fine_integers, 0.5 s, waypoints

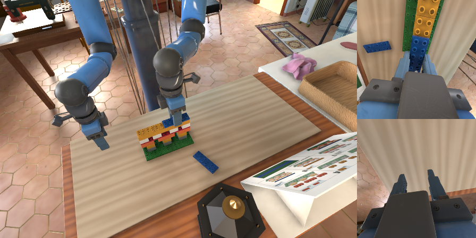R 380 -330 897, 0 0 -100, 100 -4 0, 48. L 438 -71 931, 1 0 -100, -100 5 -1, 31. Base. Camera 857 -210 1432, -62 22 -75, 41 91 -7
38032,-32986,89660,-22677,-21711,5,4834,43785,-7109,93119,-21640,22669,-93,3064,0,0,0

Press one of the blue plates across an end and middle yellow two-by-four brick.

38035,-32994,89638,-22677,-21710,6,4834,43732,-7090,93097,-21673,22705,48,4889,-19,11,3
